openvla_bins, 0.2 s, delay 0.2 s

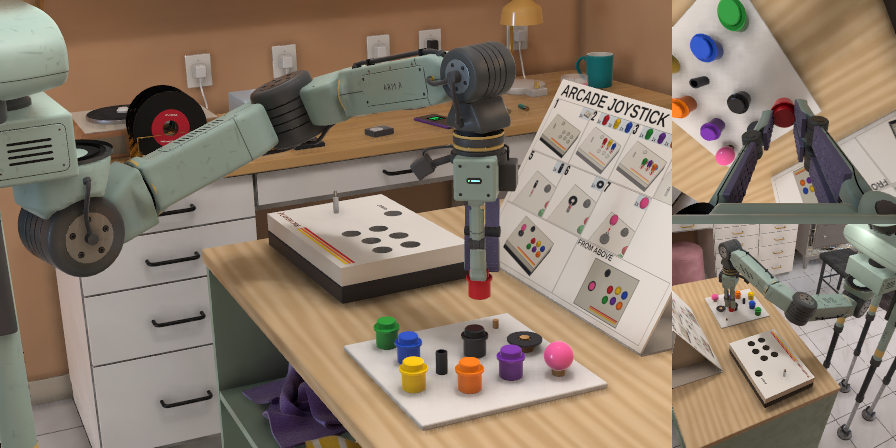R 185 49 1434, 5 95 31, 26 -31 91, 23. Base. Camera 602, -5 -95 -31

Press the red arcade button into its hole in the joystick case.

115 117 160 129 137 129 0 128 128 128
